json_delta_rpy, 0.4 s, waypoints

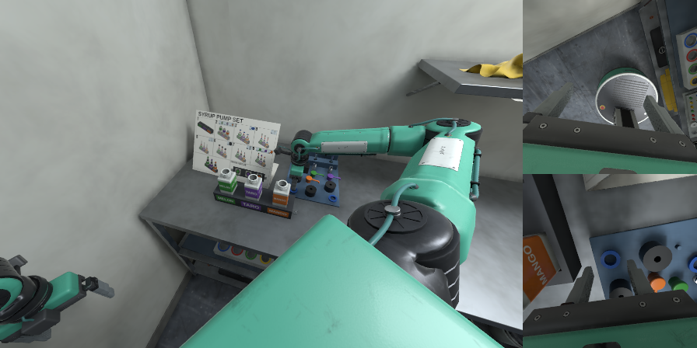R 429 -501 68, 0 0 -100, 56 -83 0, 53. L 437 232 119, 0 0 -100, 0 -100 0, 110. Base. Head -40 44. Camera 117 -54 632, 55 -46 -70, -64 -77 0

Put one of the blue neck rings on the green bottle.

{"right": {"position": {"x": -1.4, "y": -2.1, "z": -45.4}, "rotation": {"roll": 0.1, "pitch": 0.0, "yaw": 0.5}}, "left": {"position": {"x": -0.4, "y": 0.2, "z": 0.1}}, "base": {"forward": 0.0, "left": 0.1, "turn_left": 0.0}}
